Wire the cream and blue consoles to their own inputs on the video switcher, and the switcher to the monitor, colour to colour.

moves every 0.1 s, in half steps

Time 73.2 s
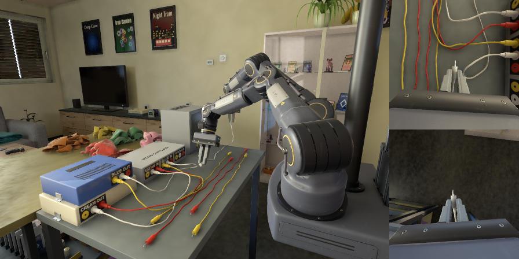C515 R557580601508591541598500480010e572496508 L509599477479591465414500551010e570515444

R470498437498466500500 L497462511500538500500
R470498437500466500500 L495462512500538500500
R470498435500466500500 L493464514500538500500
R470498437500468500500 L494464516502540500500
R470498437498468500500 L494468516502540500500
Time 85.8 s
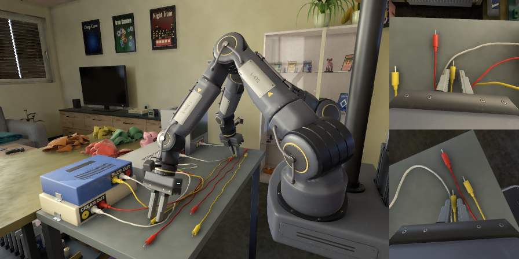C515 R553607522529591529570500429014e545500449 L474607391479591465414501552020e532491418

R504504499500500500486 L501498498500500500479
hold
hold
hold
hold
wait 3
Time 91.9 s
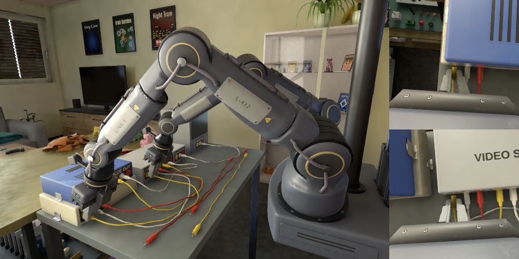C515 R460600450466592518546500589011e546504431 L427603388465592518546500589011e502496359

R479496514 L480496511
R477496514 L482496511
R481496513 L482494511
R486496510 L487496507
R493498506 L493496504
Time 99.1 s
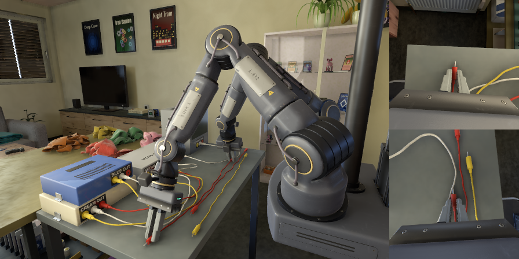C515 R546607507518591537589500455011e550496434 L475607371479591465413500550010e526488409

R494472493500496500500 L502472510500506500500
R484456492500484500500 L498454519500518500500
R473448492500472500500 L492446527500530500500
R464448495500466500500 L485448532500536500500
R458454498500464500500 L480454536500538500500
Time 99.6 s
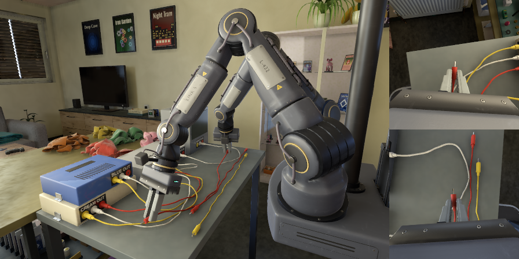C515 R539595505510591540597500474011e557489431 L473596377472591470427500568010e534479404

R453460501500464500500 L474458537500538500500
R449462502500464500500 L473460540500538500500
R450464498500466500500 L471464542500538500500
R448466496500464500500 L472468544500538500500
R448470490500464500500 L474472546500538500500
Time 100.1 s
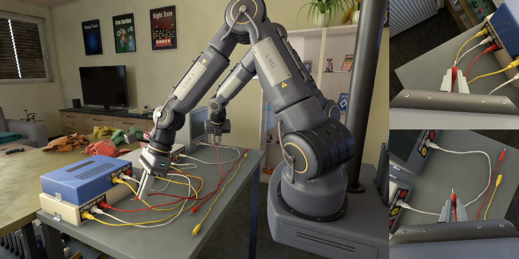C515 R525586505497591541600500507011e563482433 L465586388464591481455500589010e537473396

R449476484500464502500 L477474549500538502500
R448480474500464502500 L482478552502540501500
R449482469500464502500 L486482553500540500500
R452486464500464500500 L490486552500538500500
R457492461500464500500 L495492553500538500500
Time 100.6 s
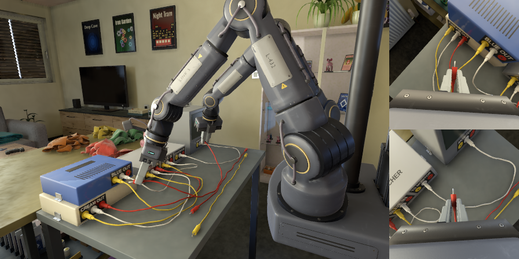C515 R512582497484591538592500539011e567478436 L461582402460591495490500599010e536471389

R458496457500464500500 L498494550502538500500
R460498454500466500500 L498496550502538500500
R459500452500464500500 L498498550500538500500
R460506456499464502500 L500502549500538500500
R457512459499464502500 L498504550500538502500
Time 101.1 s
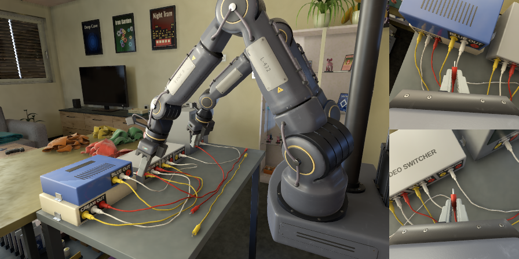C515 R500583485472591531574500567011e568477438 L460582415461591510525500597010e532472383

R458520463500466500500 L497506546500538502500
R460532473500464500500 L495510538500532500500
R463544484500462500500 L493514531502526500500
R469552499498466500500 L491518521502516500500
R473554509498474500500 L486518512
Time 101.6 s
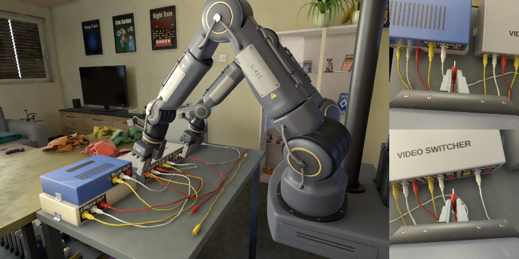C515 R490593481464591520550500587011e561481449 L457586424464591519546500589010e524475380

R473548515500484502500 L482516511
R469536516 L478512512
R474520513 L480508511
R484508510 L484502510
R493500506
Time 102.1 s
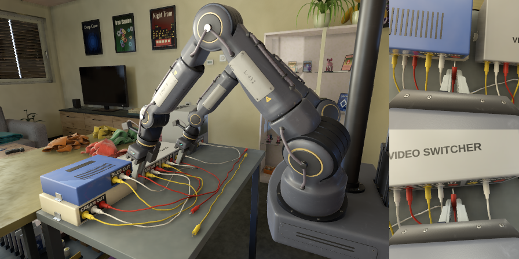C515 R483600484463591519546500589011e554488455 L452588426464591519546500589010e520480383

hold
L502498500
hold
L500498500
R500498502500500498500 L496496501498500500500
R497498505 L493496504
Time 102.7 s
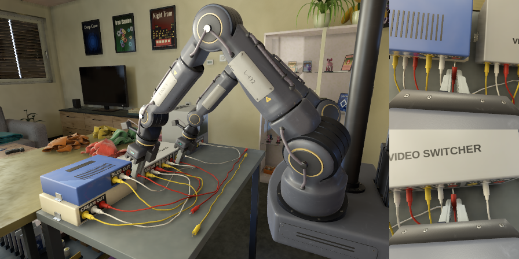C515 R483600485463591519546500589011e554488455 L451588427464591518546500589010e519480383

R491498506 L489498507
R489498507 L489500507
R491498504 L491498506
R491498506 L491496506
hold
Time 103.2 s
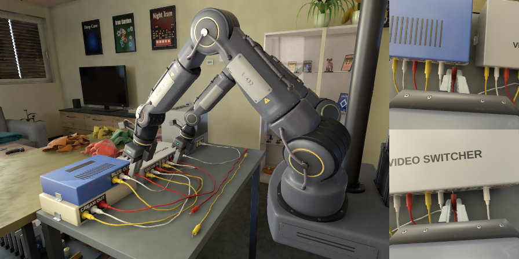C515 R480600486464591519546500589011e552489457 L449588428464592518546501589010e518481384

hold
hold
R493498506 L491496504
R485498508 L483496508
R482496511 L482494511
R480496511 L480494511
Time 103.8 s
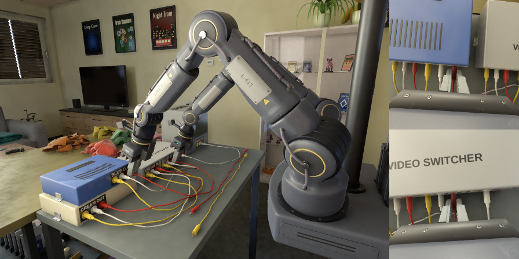C515 R479600487465592518546500589011e551491458 L448588428465592518546500589010e516483385

R482496511 L480494511
R482496511 L482494511
R487496507 L485494508
R493496504 L493496504
R499498502 L498496500
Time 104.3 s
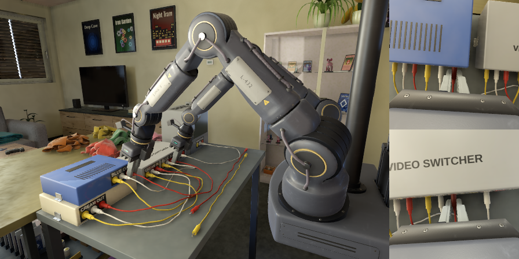C515 R479600487465592518546500589011e551491458 L447588429465592517546500589010e516483385

R504498499 L504496499
hold
hold
L502496500
hold
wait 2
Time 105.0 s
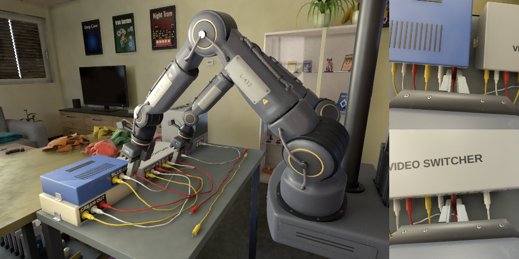C515 R479600487464591519546500589011e552490457 L447588429464591518546500589010e517482385

R504496499
hold
R506496499
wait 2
R506496499500502500510 L504496499500500500510
hold
R506496499500500500500
hold
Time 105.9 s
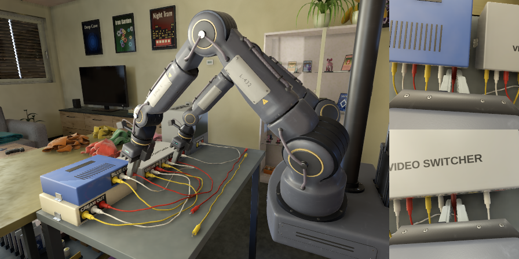C515 R479600487464591519546500589011e552490457 L447588429464592518546500589010e517482384

hold
hold
R504494501 L506494499500498500500
R514484499500502500500 L513484495
R534472504500510500500 L534474486500490500500
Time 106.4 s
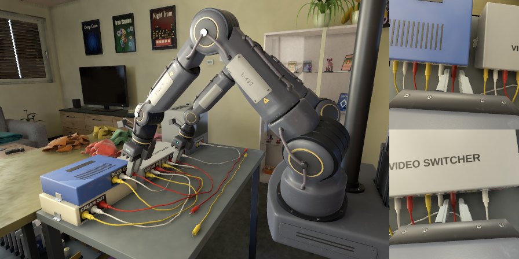C515 R480599487464591519546500589021e553489457 L448587428464591518545500589020e518481384

R555468515500520500500 L560470477500480500500
R571474530500530500500 L580474472500470500500
R578482539500534500500 L585482471498464500500
R576492541500536500500 L572492474498464500500
R575498545500536500500 L551498481500464500500
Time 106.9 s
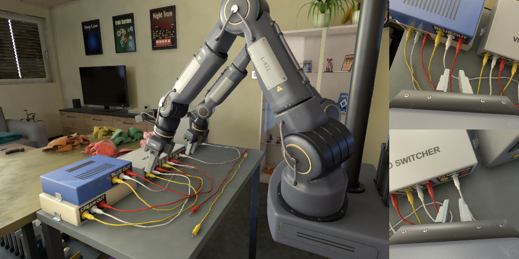C515 R498593494470591527567500574021e560481452 L467582421460591508521500598020e536471389

R575498545500536500500 L536500487500462500500
R573498546500536498500 L529500491498464500500
R577500545500536498500 L529498491500464500500
R577500545500536500500 L528498489500462500500
R575498543500536500500 L528498489500464500500e528504528
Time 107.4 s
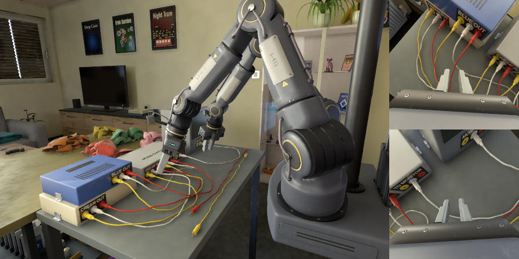C515 R517593506480591535588500548021e563479450 L474582418460591495487500599020e547471399

R576498547502536500500 L530500488500464500500
R576498547502536500500 L530500488500462500500
R575498545500536500500 L531500490500462498500
R577498545500536500500 L529498491500464498500
R575500545500536500500 L528498489500464500500
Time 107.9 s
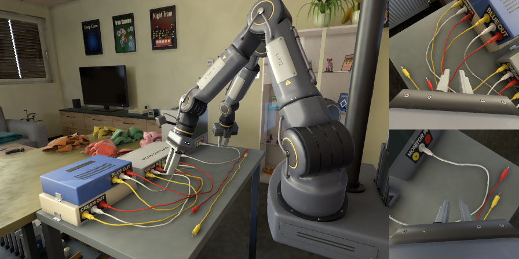C515 R535593518491591540598500520021e564478452 L481582416464592483457500590020e554472406

R575500545500536498500 L528498489500464500500
R577498545500536498500 L528500489498464500500
R575498543500536500500 L540502486500464500500
R575500543500536500500 L561504479500464500500
R572500542502536500500 L572514474500464500500
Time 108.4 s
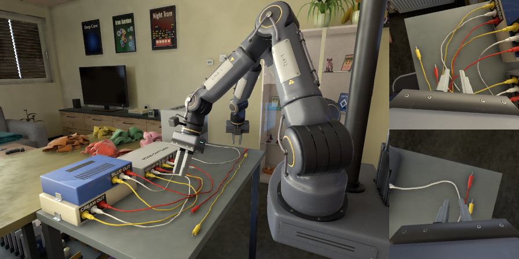C515 R556593531507592539599500484021e563479459 L492582412473592471428500569020e562474411

R567502539502536500500 L571532472500464500500
R553502530500532500500e480520519 L556546478500466500500
R531502519500526500500e477522508 L536548487500472500500
R512502507500520500500e482518500 L517542492500480500500
R504502501500514500500 L505528495500486500500
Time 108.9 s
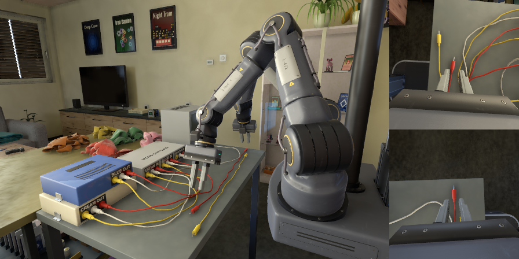C515 R568594538517592536591500458021e559483463 L504593408481591464412500547020e565480419

L504514499
R501498498502502500500 L502504500
hold
R500498498500500500500 L500500498
hold
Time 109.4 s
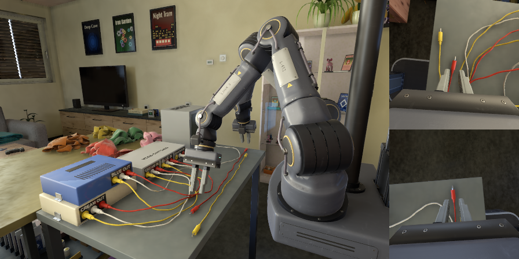C515 R568595538518591536589500455021e558484463 L504595408482591463410500544020e564481420

hold
hold
hold
R500500498
hold
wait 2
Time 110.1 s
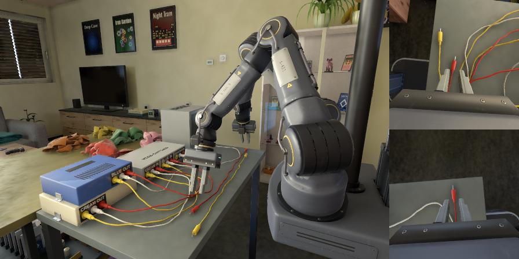C515 R568595538518592536589500455021e558484463 L504595408482591463410500544020e564481420

R502508501 L501508496500504500500
R503520505 L502518491500508500500
R506532509502498500500 L499532486500514500500
R507538513 L498540482500518500500
R510540514500498500500 L496542483500514500500
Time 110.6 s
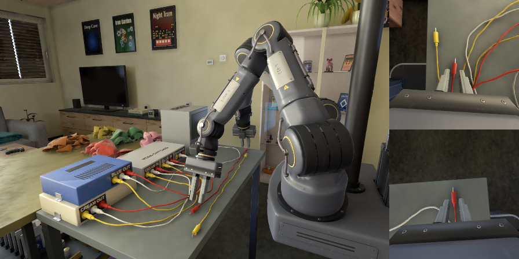C515 R569602541518591537590500456021e556487468 L504602405479591465415501553020e561483423

R507534513500498500500 L495534487
R506524509 L495524489
R503514503 L498514492
L499506496
R502500500
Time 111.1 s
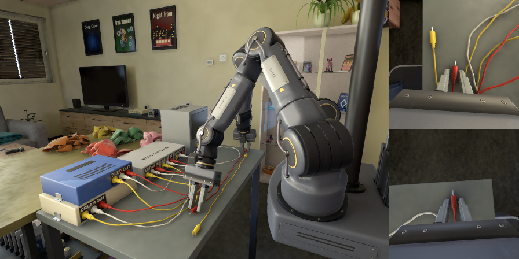C515 R570607542518591537590500457021e554491474 L503607403478591465416501554020e557487425

hold
R501498498500500500479 L502498500502500500479
hold
hold
hold
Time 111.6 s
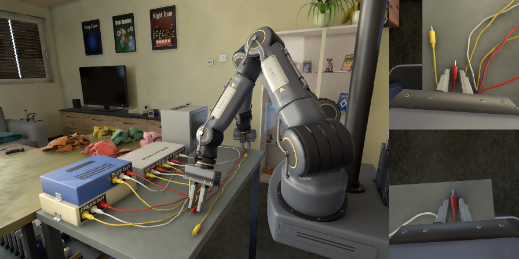C515 R570607542518591537590500457021e554491474 L503607403478592466416500554020e556487425

R500498500
hold
hold
hold
R497484495500498500500 L500484502500502500500
R490466492500494500500 L499468511500506500500
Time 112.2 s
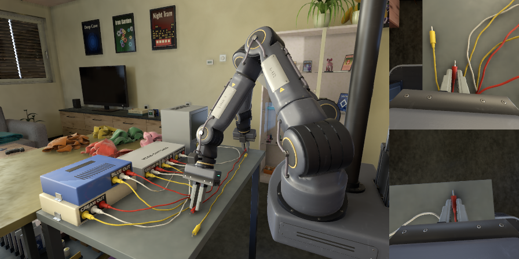C515 R570607542518591537590500457010e555490474 L503607404479592466416501554010e557486424

R469444491500484500500 L487446530500516500500
R445428493500474500500 L469430549500526500500
R428430499500466500500 L453430559500532500500
R421440505500462500500 L444440565500536502500
R418448510500460500500 L444448574500538502500
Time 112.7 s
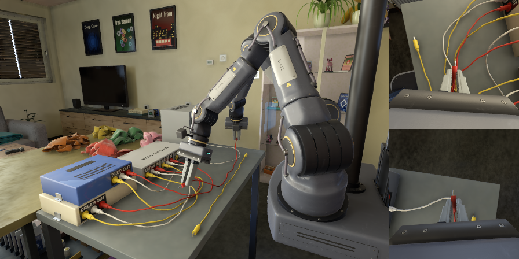C515 R554590542508591540598500480010e561481464 L494590417471592472432500573010e561478417

R422456511502460500500 L454456581500538500500
R431464513502462501500 L471466592500536500500
R441472512500462502500 L487474598500536500500
R456480513499460502500 L505482604500538500500
R470488514500462500500 L519490600502536500500
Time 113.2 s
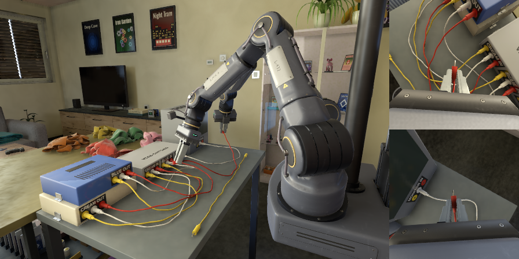C515 R537582545493591540599500516010e567477468 L487582441464592483460501592010e559479417

R482494509500462500500 L528494604502538500500
R492498502500462500500 L533498599500536500500
R500498498500460502500 L535500600500538500500
R501498498500462502500 L535500599502536500500
R501498498500462500500 L533498599502536500500
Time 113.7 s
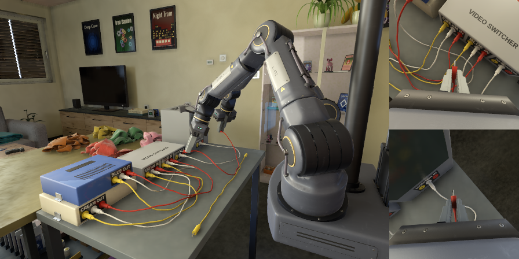C515 R535581547479591536586500550010e579473480 L495581469460592496493501600010e561483422

R498498500500462500500 L532500597502536500500
R489502505500460500500 L533502601502538500500
R480508511500462500500 L528508598502536500500
R473524515500462500500 L522524596500538500500
R467540518500462500500 L511542588500536500500
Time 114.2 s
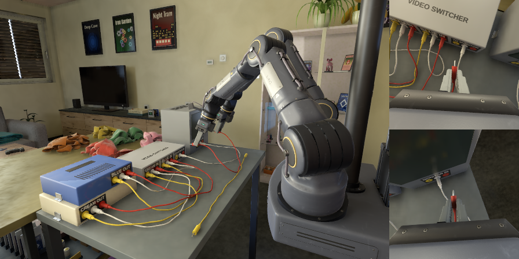C515 R531584549469591526563500577010e587475493 L503584496462592510527501596010e558492430

R465558517500466500500 L493558562502532500500
R465566515500472502500 L476568535502526500500
R465560515500482502500 L466560521502516500500
R467540516 L465542517502508500500
R474520511500498500500 L472520511
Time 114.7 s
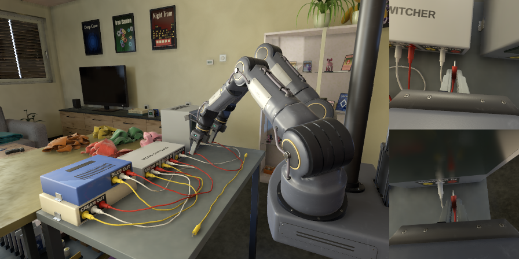C515 R521599555464591519546500589010e582488507 L497599508465592517545500589010e549506436

R483506506 L481508505
R492498502
L498498499
hold
hold
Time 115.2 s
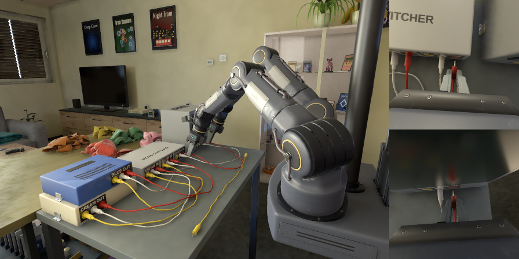C515 R519600556464591518546500589010e580490508 L494600509465592518546500589010e547508437

hold
hold
hold
L501498496
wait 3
R496498501 L496496501500500502500
R492498502 L493496504
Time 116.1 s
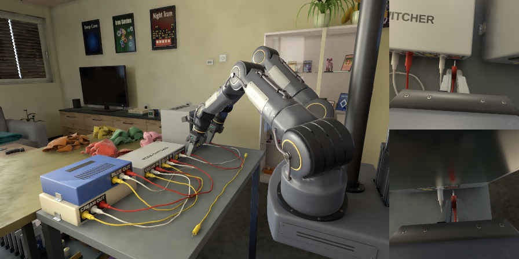C515 R519600556464591518546500589010e580490508 L494600508465592518546500589010e547508437

R490498502 L489498505
R488498503 L488498503
R489498505 L488498503502500501500
R489498505 L490498502
L490498502
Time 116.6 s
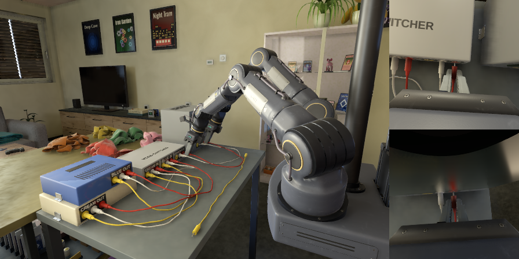C515 R516600557464592518545500589010e578492508 L492600510464592518546500589010e545510438

hold
hold
hold
R489496505 L490496502
R483494508 L483496506
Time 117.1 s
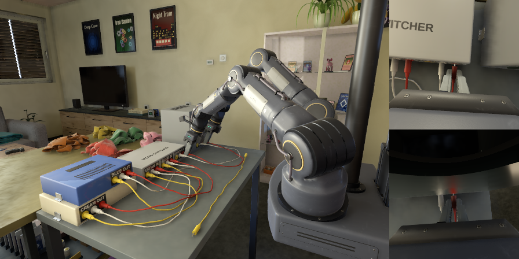C515 R515600557465592517545501589010e578492508 L491600510465592518546500589010e545511438

R480494509 L480496509
R476494512 L478496510
R474494513 L478494510
R474494513 L480494509
R485494508 L483494506
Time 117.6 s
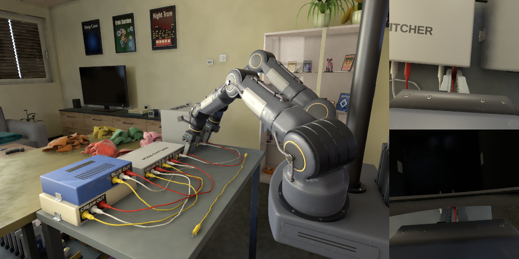C515 R514600558466593517545501589010e576494508 L490600511466593517546501589010e542514438

R491496504 L491496504
R496496501 L496496501
R500496498 L500498498
R500496498 L500496498
hold
